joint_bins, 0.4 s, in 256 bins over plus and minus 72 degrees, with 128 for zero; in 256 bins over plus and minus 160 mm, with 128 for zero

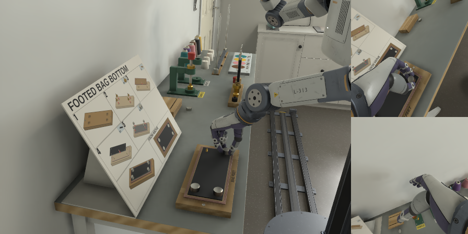R joints 39 63 4 116 -113 84 -91, 544 -362 459, 49 66 -57, 75 -65 -11, 96, tips 15 -12 123, 21 106 124, 4 106 125, -13 107 122, -28 104 102. L joints 73 69 -106 113 61 -28 14, 468 251 44, 0 1 -100, -74 68 1, 14, tips 15 -32 125, 24 -61 126, 6 -61 126, -10 -43 57, -22 -42 51. Torso joints 781. Base. Camera 576 1036 515, 5 -90 -43, -100 -6 2

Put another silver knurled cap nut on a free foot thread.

127 128 128 128 128 128 128 255 128 128 128 128 128 128 128 128 128 128 128 128 128 128 128 133 123 126 112 201 120 29 1 128 128 128 128 128 128 128 128 128 128 128 128 128 128 128 129 128 128 128
